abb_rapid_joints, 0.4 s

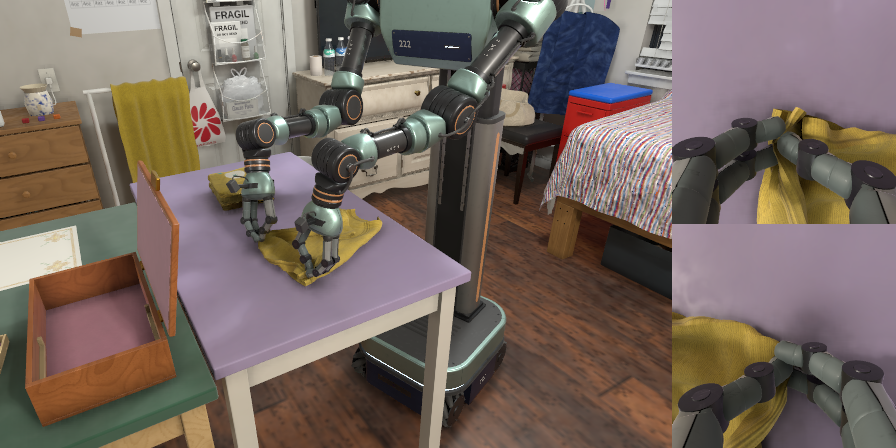R joints 27 -7 69 11 -77 88, 634 -113 33, 31 30 -90, 11 -95 -28, 0, tips 0 -2 141, 12 2 143, -12 6 145. L joints 39 -14 49 -5 -75 104, 658 74 33, 23 -13 -96, 8 -99 15, 0, tips 0 4 139, 12 -7 143, -12 -8 143. Torso joints 745. Base. Camera 1228 676 563, -65 -60 -46, -67 74 -3
T_ROB_R: MoveAbsJ [27.1,-6.8,68.6,10.9,-76.6,87.5], vmax, fine, tool0;
T_ROB_R: g_MoveTo 0.0;
T_ROB_R: Set_thumb [0.0,-2.3,141.4];
T_ROB_R: Set_index [11.5,1.6,143.2];
T_ROB_R: Set_middle [-11.5,5.9,145.4];
T_ROB_L: MoveAbsJ [39.4,-14.0,49.3,-5.2,-75.2,103.9], vmax, fine, tool0;
T_ROB_L: g_MoveTo 0.0;
T_ROB_L: Set_thumb [0.0,3.7,139.5];
T_ROB_L: Set_index [11.5,-7.2,142.6];
T_ROB_L: Set_middle [-11.5,-8.1,142.9];
Set_torso [744.6];
Set_base [0.0,0.0,0.0];

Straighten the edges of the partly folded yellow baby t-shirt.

T_ROB_R: Set_thumb [0.0,14.5,131.0];
T_ROB_R: Set_index [11.5,-10.2,136.7];
T_ROB_R: Set_middle [-11.5,-11.9,136.0];
T_ROB_L: MoveAbsJ [39.6,-14.3,49.1,-5.4,-75.2,104.1], vmax, fine, tool0;
T_ROB_L: Set_thumb [0.0,-10.6,132.9];
T_ROB_L: Set_index [11.5,5.9,138.0];
T_ROB_L: Set_middle [-11.5,5.9,137.5];
